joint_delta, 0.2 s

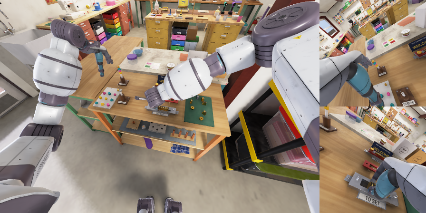R joints 116 15 -128 111 -134 71 -53, 640 47 881, 2 1 -100, 97 -23 2, 4, tips 22 40 153, 24 74 155, 9 56 78. L joints 57 38 -10 103 38 -96 16, 763 381 1098, 0 0 -100, -100 0 0, 119, tips 21 13 152, 30 -130 154, 6 -130 154. Torso joints 512. Base. Camera 168 5 1477, 62 4 -79, 6 -100 0

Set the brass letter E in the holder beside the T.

R499500500499501500499496t501510497i501490497m500499501 B500500500
